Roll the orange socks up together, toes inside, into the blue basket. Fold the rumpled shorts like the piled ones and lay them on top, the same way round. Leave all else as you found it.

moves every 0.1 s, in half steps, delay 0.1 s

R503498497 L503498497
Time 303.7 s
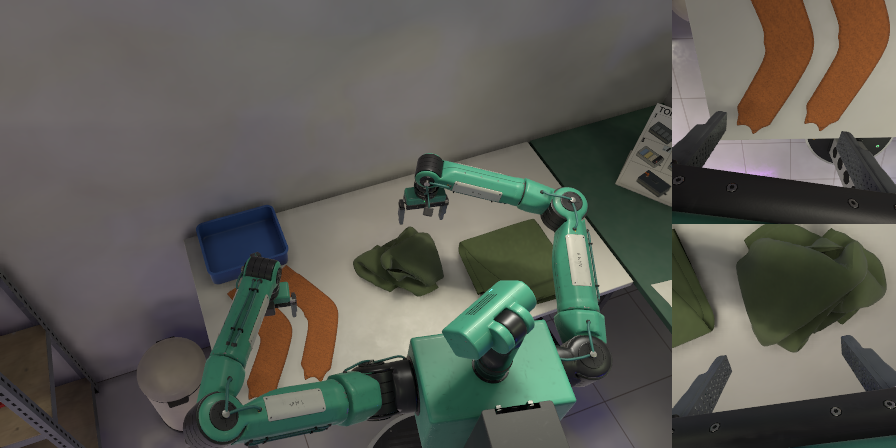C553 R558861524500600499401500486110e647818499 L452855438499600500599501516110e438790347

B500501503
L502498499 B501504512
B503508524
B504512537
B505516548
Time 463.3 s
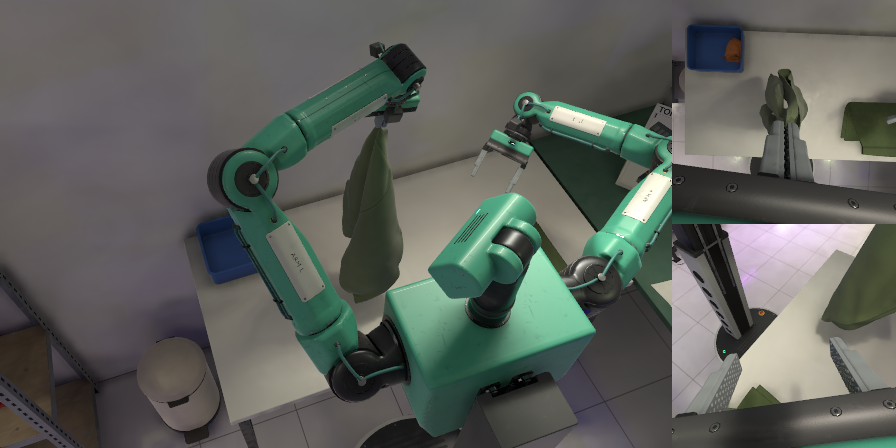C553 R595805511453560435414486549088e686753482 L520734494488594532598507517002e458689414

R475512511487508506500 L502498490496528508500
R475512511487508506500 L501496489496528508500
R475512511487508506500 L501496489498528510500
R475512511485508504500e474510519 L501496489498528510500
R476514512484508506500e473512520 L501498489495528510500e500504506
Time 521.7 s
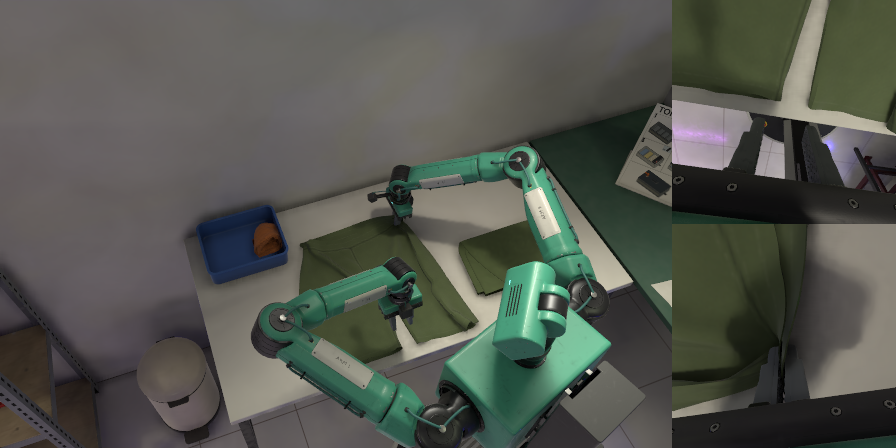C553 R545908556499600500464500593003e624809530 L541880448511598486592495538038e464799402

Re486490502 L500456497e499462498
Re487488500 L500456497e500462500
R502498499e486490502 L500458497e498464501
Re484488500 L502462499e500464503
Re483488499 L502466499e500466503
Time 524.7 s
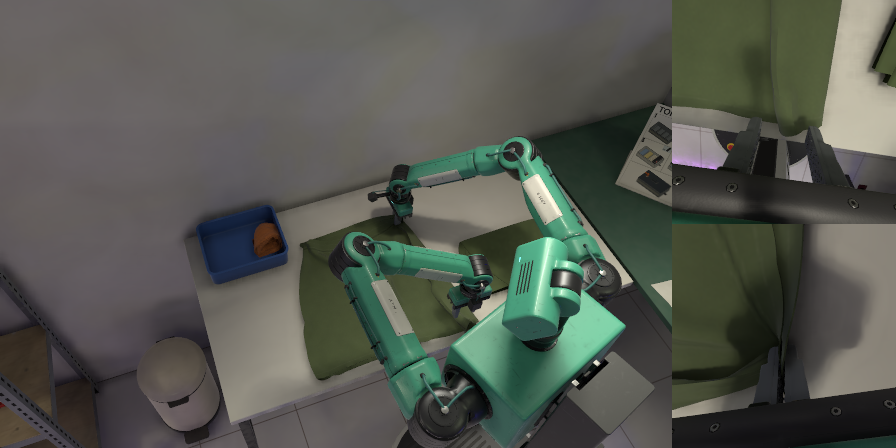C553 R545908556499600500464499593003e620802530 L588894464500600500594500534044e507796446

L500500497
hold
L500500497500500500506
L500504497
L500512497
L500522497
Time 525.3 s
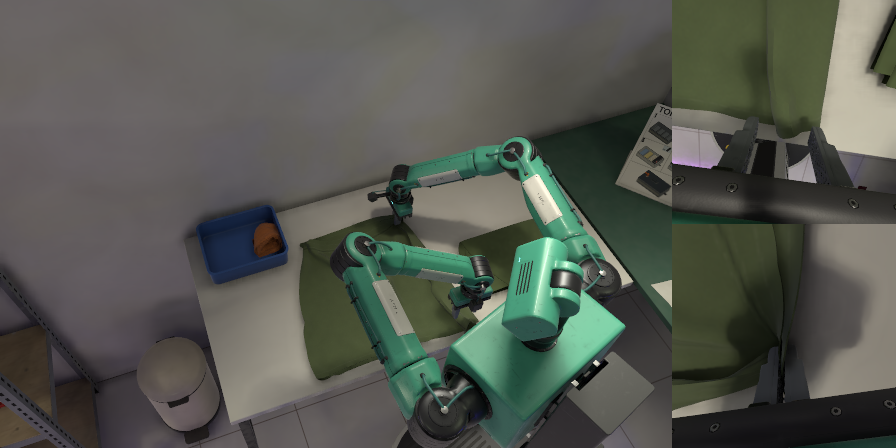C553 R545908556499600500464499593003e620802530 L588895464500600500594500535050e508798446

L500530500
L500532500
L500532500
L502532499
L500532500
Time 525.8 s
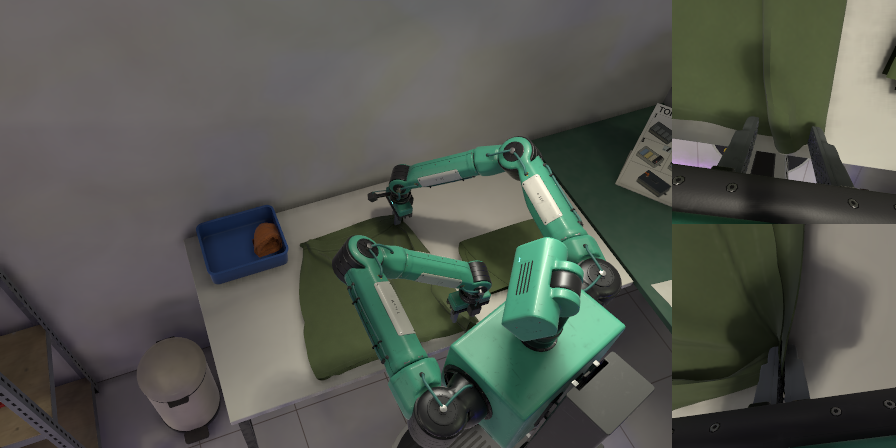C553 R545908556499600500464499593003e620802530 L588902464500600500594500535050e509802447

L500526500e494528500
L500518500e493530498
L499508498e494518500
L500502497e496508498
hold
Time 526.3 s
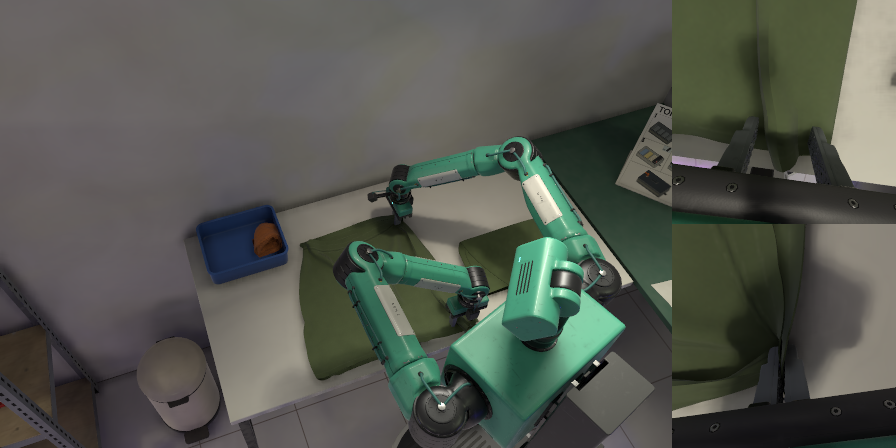C553 R545908556499600500464499593003e620802530 L588908464500600500594500535050e509808447

hold
L502498499500500500460
L504498499500500500460
L506498500500500500460
L508498501500500500490
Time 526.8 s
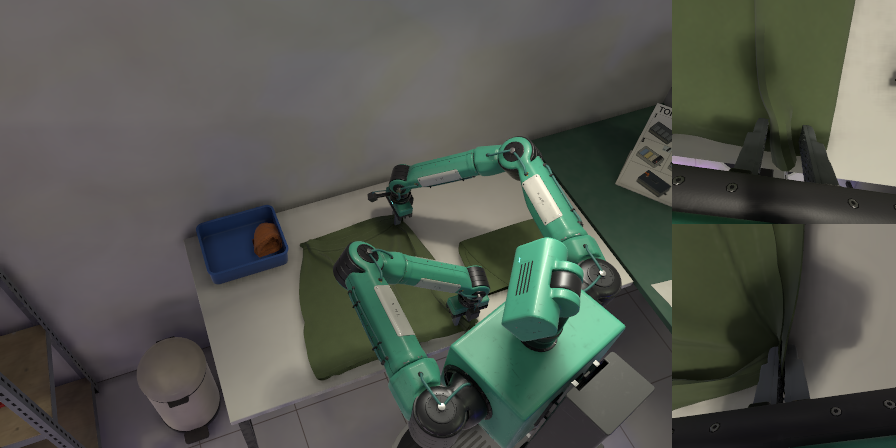C553 R545908556499600500464499593003e620802530 L589908464500600500594500535021e509808447

L508500501500500500495e500514500
L508500501e496522498
L508498501e495528497
L510498499e495526497
L508498501e499518498
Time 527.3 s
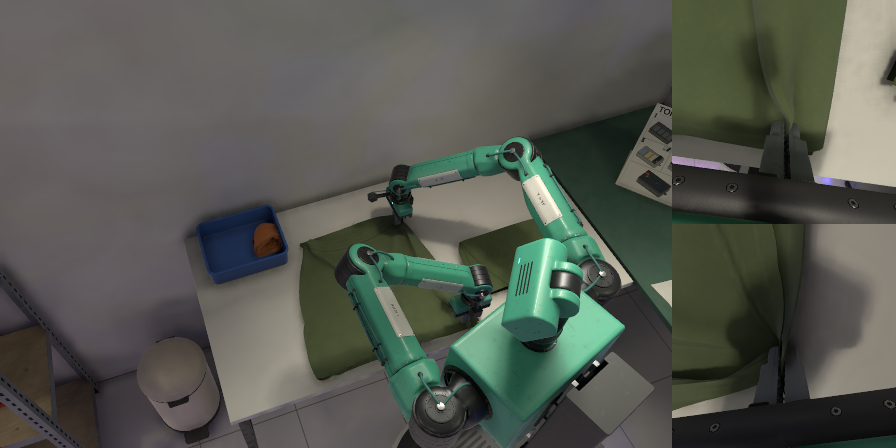C553 R545908556499600500464499593003e620802530 L591908465500600500594500535002e510813447

L508500501
L506498500
L506498500
L504498499
hold
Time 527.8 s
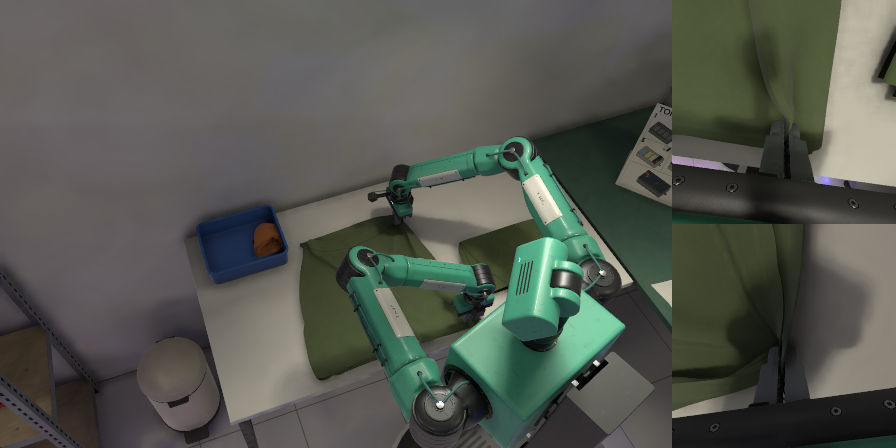C553 R545908556499600500464499593003e620802530 L593908466500600500594500535002e511814448

hold
hold
hold
R497490497501506502500 L504486499
R495482494501512502500e501504502 L511472501
R491474492503518500500e507508502 L514456501
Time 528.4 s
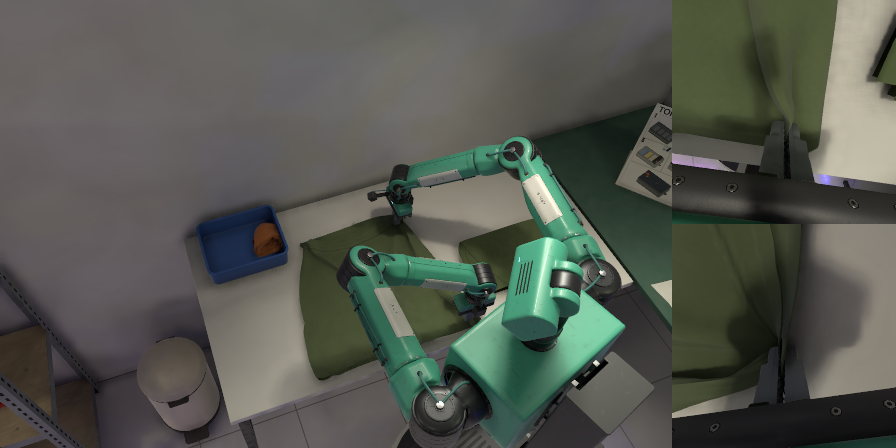C553 R545906556499600501468499595003e621802530 L594906466500600500594500535002e512813448

R488470492504524502500e507506502 L515448503
R485466492504528502500e501506502 L513444502
R484466490503528503500 L508442501502502499500
R484468490503528503500 L506444498
R484468490504526502500 L504446499
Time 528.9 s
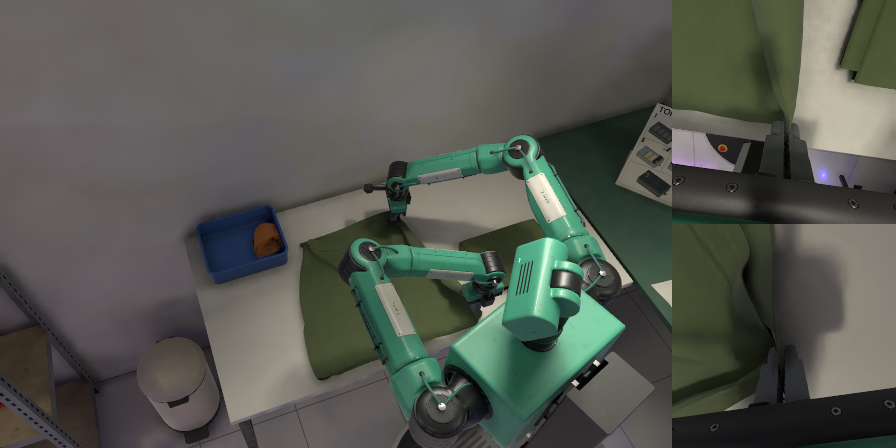C553 R541900555498600503489497599003e622802531 L597893467500600500594500534002e512807448

R484470490503526500500 L503450497
R484472490504528502500 L500452497
R482472491503528503500 L496456495
R481472490503526503500 L490456495
R479474491503526503500 L480458488
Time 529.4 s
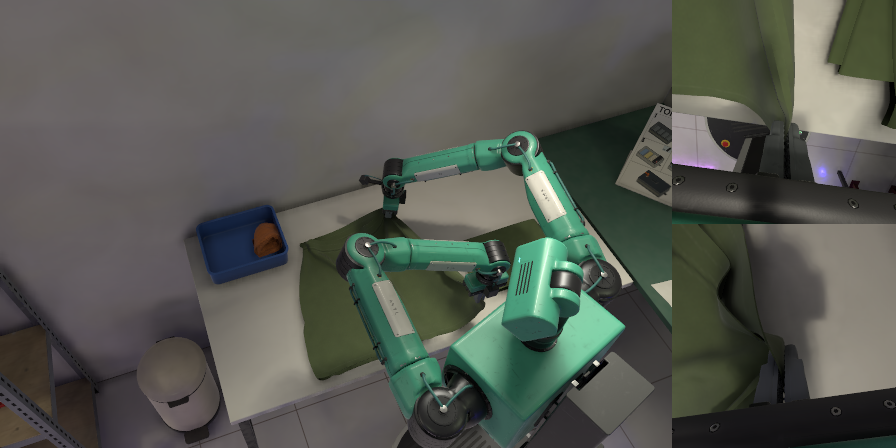C553 R536892552497600506515494599003e619796529 L596880467500600500594500534002e510799447

R478474490504528505500 L470458486
R478474490504528505500 L463460481
R478476490504528505500 L458460481
R478478490504526505500 L452462480
R477478491504526505500 L451464479
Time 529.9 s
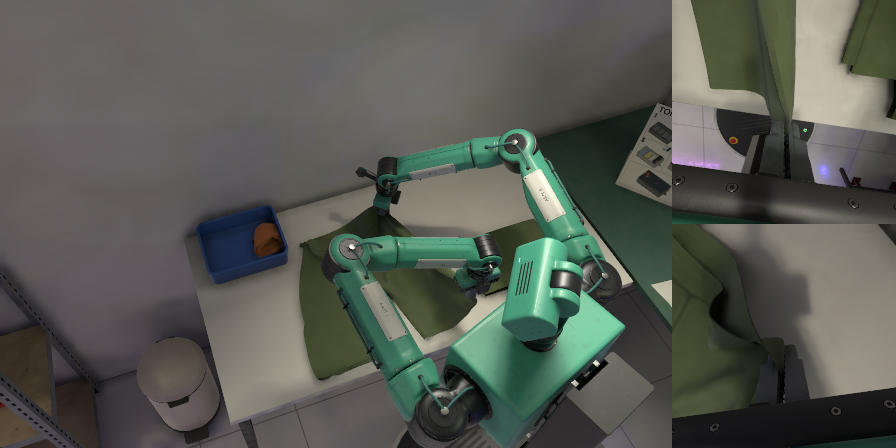C553 R531886550496599510539493592003e616792528 L586869464501600501594499534002e499792441

R475478489504528505500 L451464479
R477478488503528503500 L451464479
R477478488501526504500 L453466479
R475478489502526506500 L458466481e455480462
R475478489502528506500 L458466481500500497500e454482458
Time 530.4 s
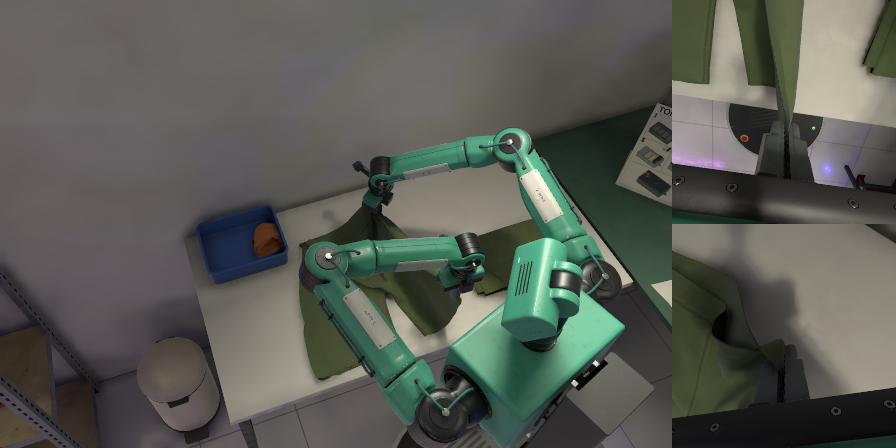C553 R525882548495599512559493581003e612789526 L575861459501600501594499534002e489788433

R476478487502528506500 L458468481502500496500e450486453
R473480486502526506500 L455468481502500496500
R474480488502526506500 L455468481502500496500
R475482489502526506500 L456468479
R474482488504528507500 L455470481500500497500
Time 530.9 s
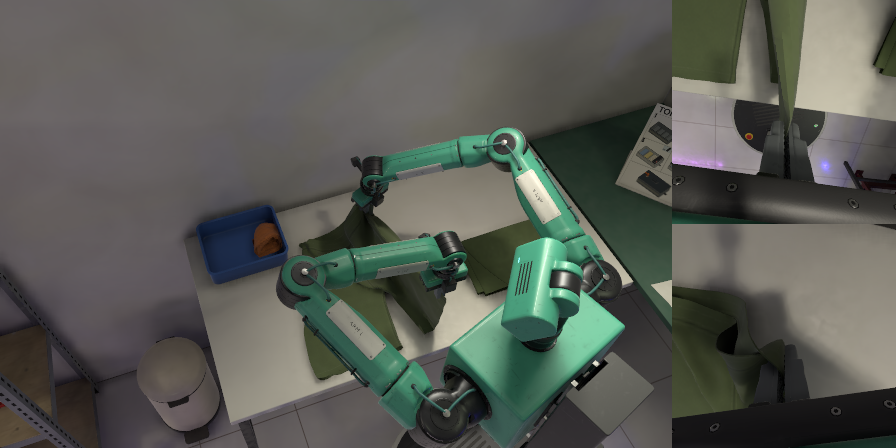C553 R518876546494599515578495562003e606786523 L562853455504600502594495534002e475784419

R474482488504528507500 L455470481502500496500
R473480489502526506500 L452470480500500494500
R473480489502526506500 L451470479
R474482488502526506500 L453472479500500497500
R480486488502522506500 L462478483502500496500e470500446
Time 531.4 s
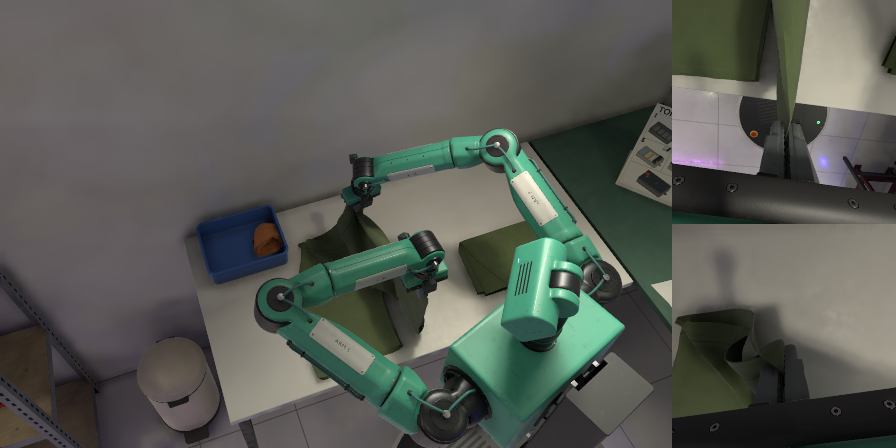C553 R511872543493598519590498543003e602784520 L550846451508600503594492534002e466783407

R486490493503516503500 L473484486
R493494498 L488490492
L497496497
hold
hold
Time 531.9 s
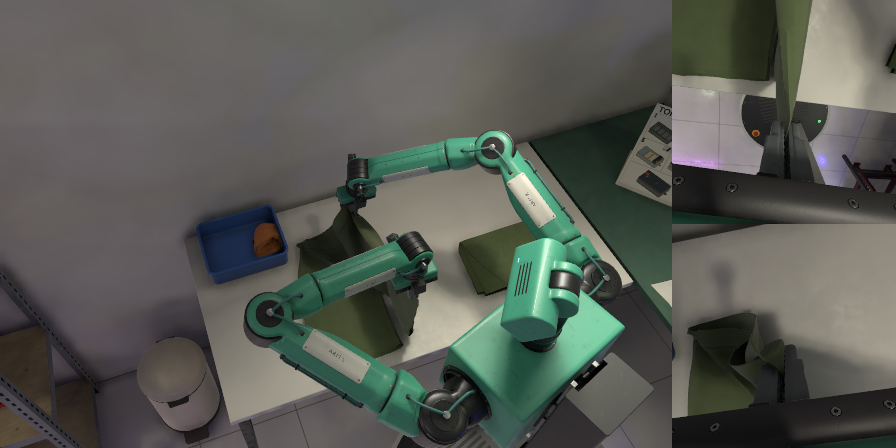C553 R508871542493598520594499535003e598783518 L545843449509600504594490534002e461783398

hold
hold
R502498499501502502500
hold
hold
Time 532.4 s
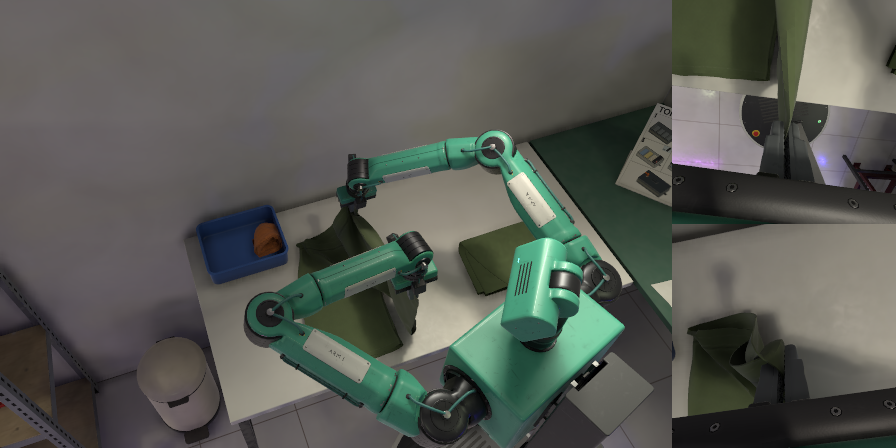C553 R508871542493598520594500534003e598783518 L545843449509600504594490534002e462783398

hold
hold
hold
hold
hold
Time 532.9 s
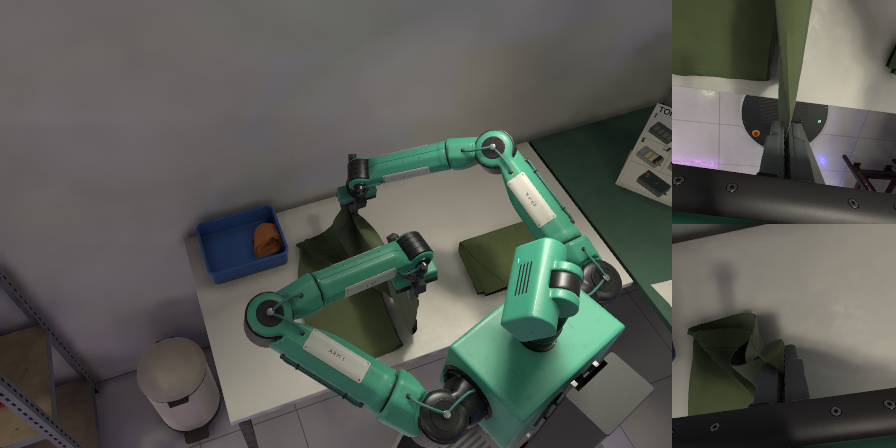C553 R508871542493598520594500534003e598783518 L545843449509600504594490534002e462783398

R495500497500506503500 L492502494
R488502495501512504500e479508491 L478506490500500497500
R479506491501518504500e471508485 L463512484502500496500
R473510486501522507500 L453516479502500493500
R470512486502526509500e473524489 L449520477502500493500
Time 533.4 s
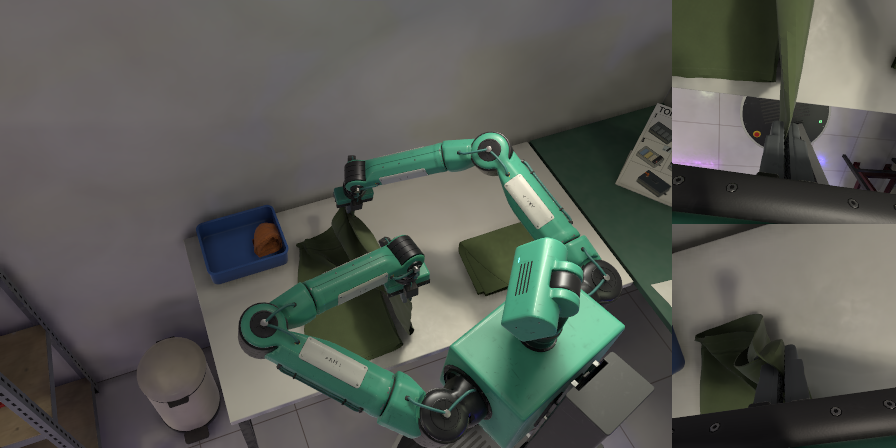C553 R504873541492597521597503523003e594783516 L538846446512599504593487534002e457787390

R471510488502526509500e476534494 L451520479502500493500
R475508489502526509500 L455520481502500493500
R477510491501526510500 L456522482502500493500
R477510491502526509500 L456522482503498495500
R477510491501526507500 L458522481503498495500
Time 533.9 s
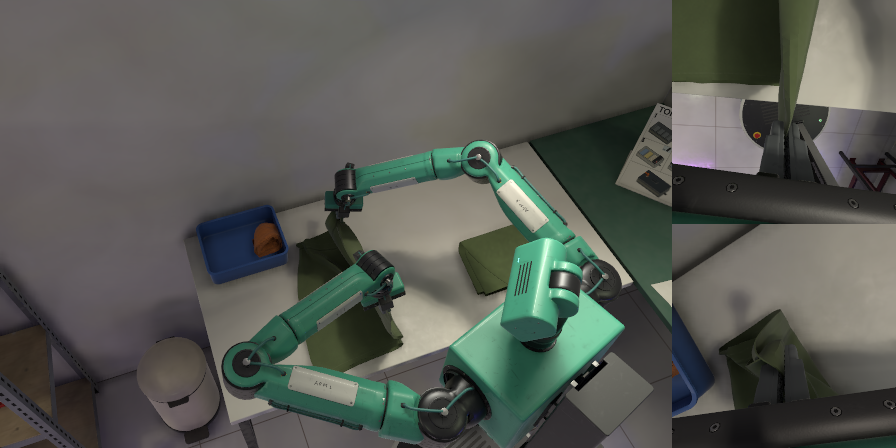C553 R497876538490596524600510500003e588788513 L525852441518598507592481534002e450796372

R478510490501526507500 L459520482502500493500e491520440
R479510491501526510500 L463520484500500494500
R479510491501526510500 L464522486502500496500
R482510491502526509500 L467524486503500495500
R482510491502526509500 L467522486502500493500
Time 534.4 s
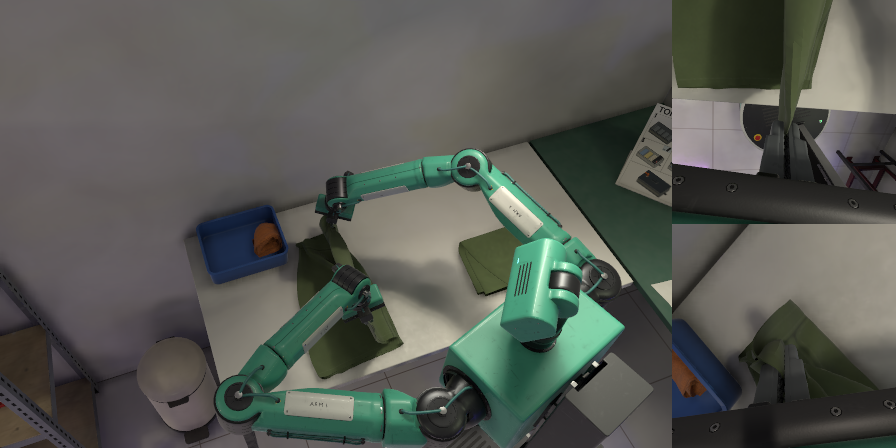C553 R490879536490596527596517477003e582791509 L514859437523597509591475533002e448802357

R484510493501526510500 L467522486502500493500
R485510495501526510500 L468524487502500493500
R485512495501526510500e484524487 L473524489504500492500
R484510493502526512500e489532493 L474524488504500492500
R486510493502524512500 L474524488502500493500
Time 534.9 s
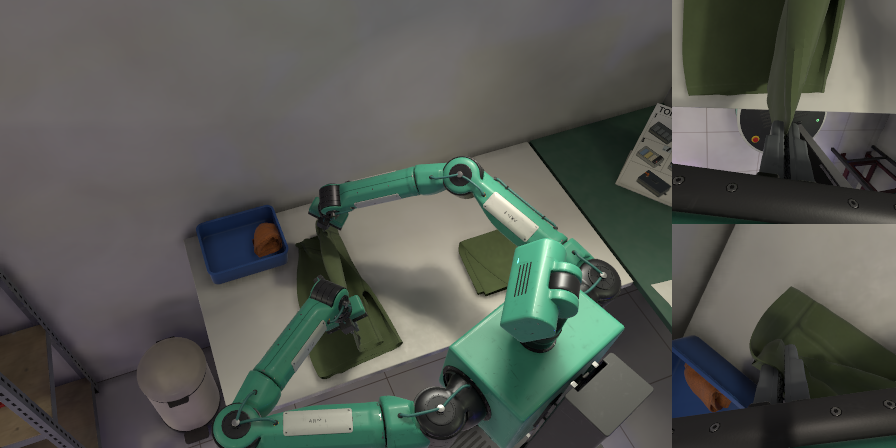C553 R486882534489595530587524457003e579794507 L506865434530595511589468533002e448806347

R488510495502524512500 L475526489502500493500
R486508496501526510500 L475526489502500493500
R486510493501526510500 L475526489504500492500
R488512495501526510500 L477526488504500492500
R488512495502526512500 L477526488502500493500
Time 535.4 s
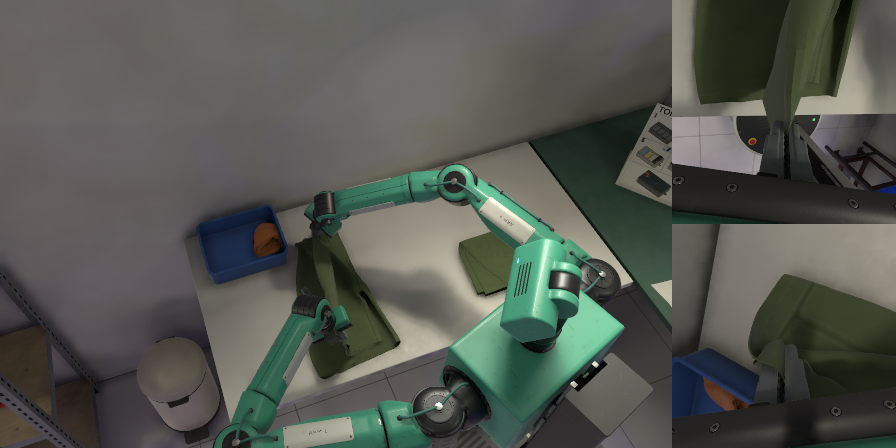C553 R481886532488593533571532438003e575799503 L498873431537592514586461532002e450811336

R489510496502526512500 L477526491502500493500
R489510496502526512500e486526486 L478528490502500493500
R490512495501524510500e487538490 L478528490502500490500
R490514495501524510500 L478528490502500490500
R492512499500524513500 L479528491504500492500
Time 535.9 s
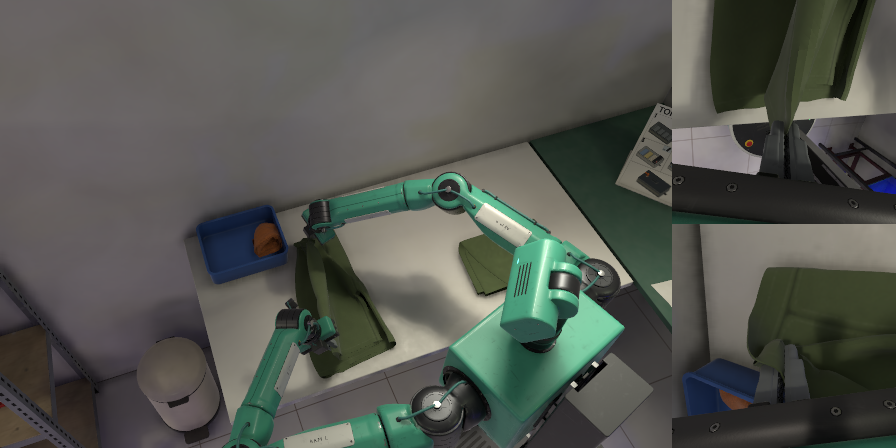C553 R478890531487592537553538424003e572805501 L491881429544589516583454531002e451814330

R493510498502520512500 L485524492502500493500
R496508498501516507500 L492516494500500494500
L496506495
Le498494504
L504498499
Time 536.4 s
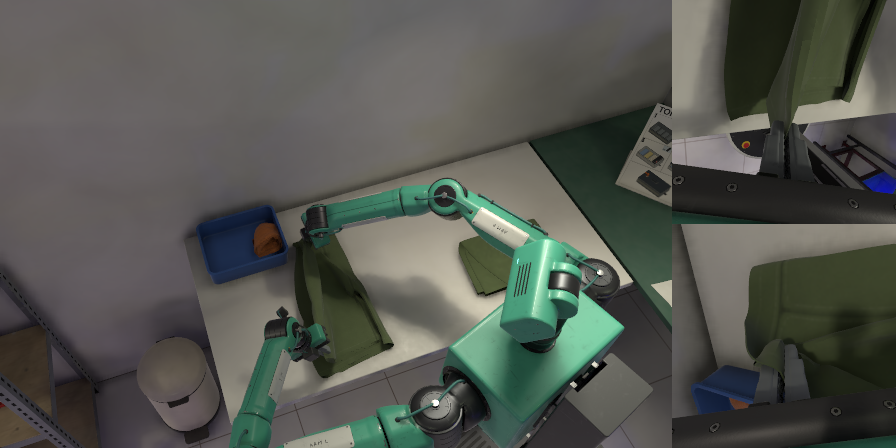C553 R476892530487592538542540418003e570807499 L488885428547587518581450530002e452815328

hold
hold
hold
R510488505502494499500 L515484503500502503500
R516480507502488496500 L531468508497502505500
R525470511501480492500 L549450514496500508500
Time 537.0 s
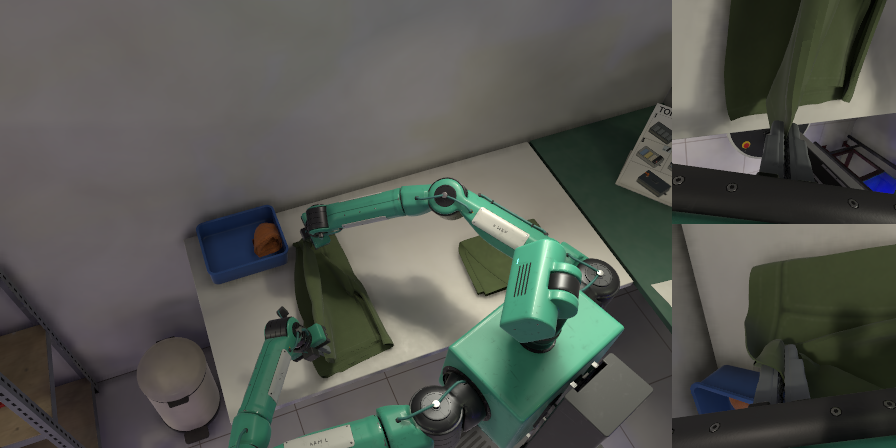C553 R477891530486592538544540420003e572805501 L489883428546587517582451530002e452814330

R529464509499474490500 L558440519496500511500
R530462511500470487500 L564436519495500512500
R530462511500470487500 L564436519495502512500
R532466510500470487500 L561438519495502512500
R530466511500468487500 L559440520495500512500e493466572
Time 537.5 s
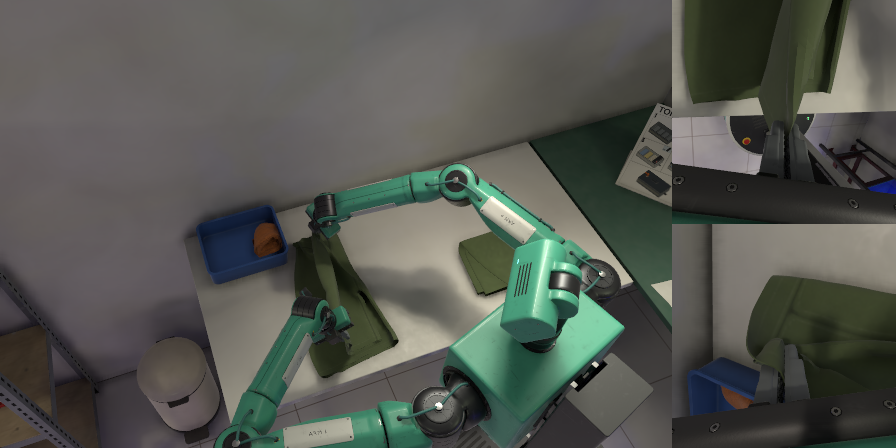C553 R483883533487593534565534432003e579798507 L504868433537592514587461531002e449809342

R529470509500468487500 L559440520495500512500e495462578
R529470509500468487500 L559440520495500512500e497460576
R528470508500468487500 L558438519495500512500e502456580
R528472508501468489500 L558438516495500512500e508452580
R526472509499470490500 L557440517495502512500
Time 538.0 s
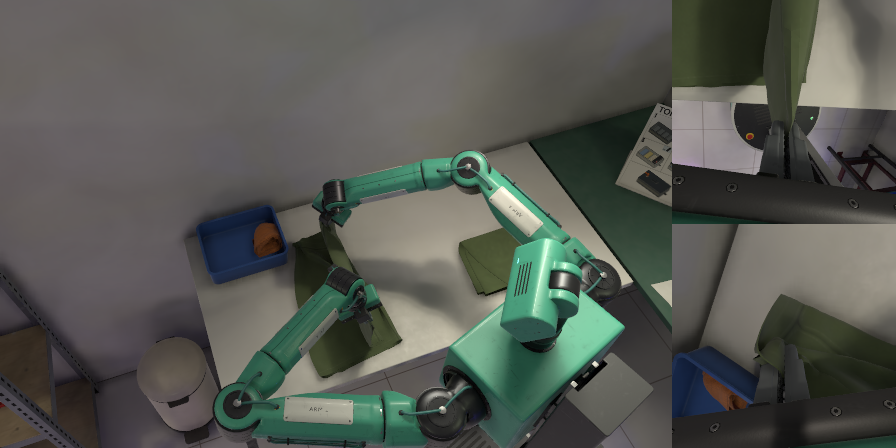C553 R490876535488595530585525454003e585792512 L519853439526596509590472533002e449797362

R528476508499470490500 L557446517495502512500
R526480509499470490500 L555456519496500514500
R526486509501470489500 L555466519496500514500
R529494509501470489500 L554482517495500512500
R530500511499468490500 L554496517495500510500e531470576
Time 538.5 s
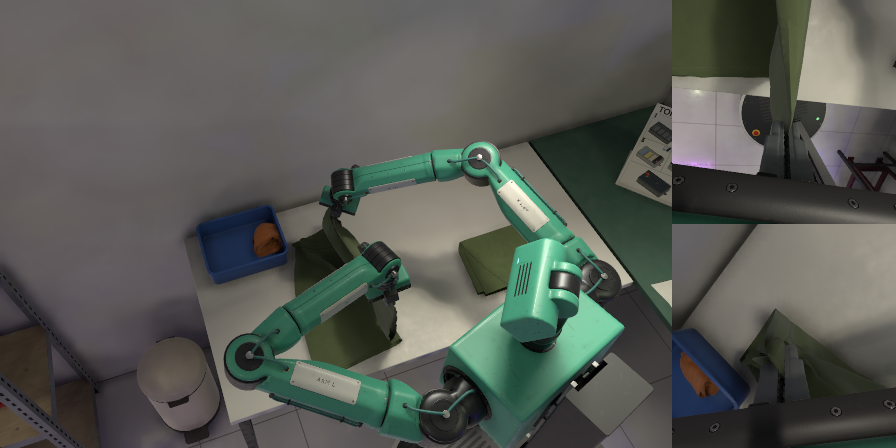C553 R496871537490596526596516479003e591790515 L532842444514599505593485534002e455786384

R534508513498468491500 L553506516496500508500
R534514513498470491500 L551510517496500508500
R536522511501470492500 L551516517496500508500
R536526511501468492500 L550520515498500510500
R536528511498468491500 L550524515498500510500
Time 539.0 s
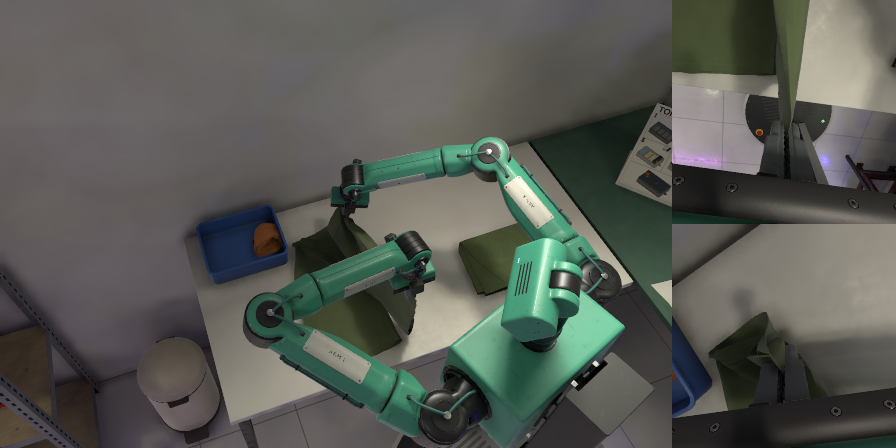C553 R505875540491597522599508507003e599792520 L546844449506600502594494534002e465781403

R533526511498468491500 L550526515498500507500
R533526511499470493500 L550528515497500505500
R530524511499470493500 L549530514e538506554
R529524509499468493500 L548538517
R528524508499468493500 L547542515
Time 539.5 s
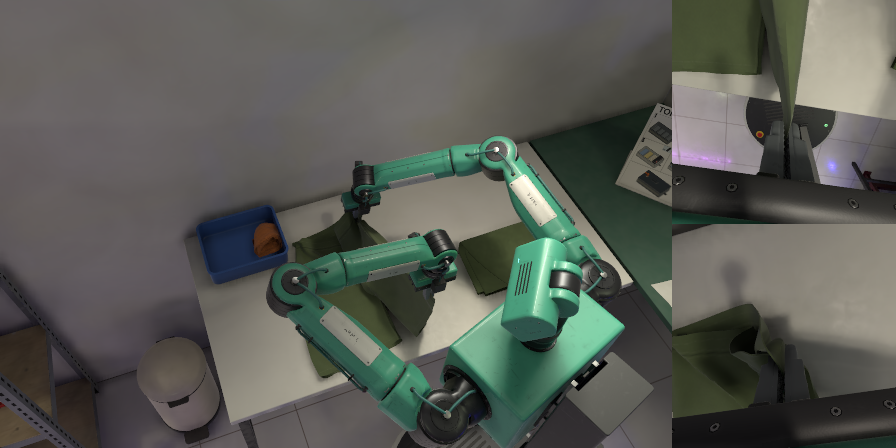C553 R512881544492598518595502532003e604795523 L557851453500600499594500534002e474781416

R521522506499474493500 L539540512500502500500
R514514504499482496500 L528530508
R507506499 L515516503
hold
hold
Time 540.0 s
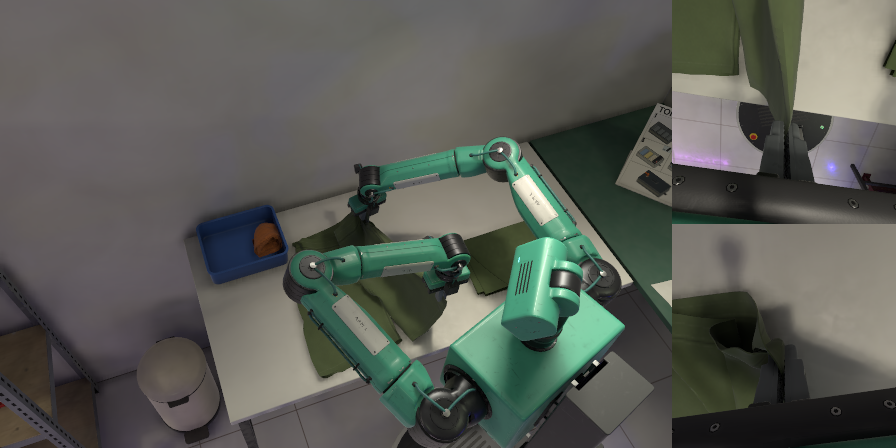C553 R517886545493599515586498550003e607798525 L566860456500600499594500534002e481785426

hold
hold
hold
hold
R500496497
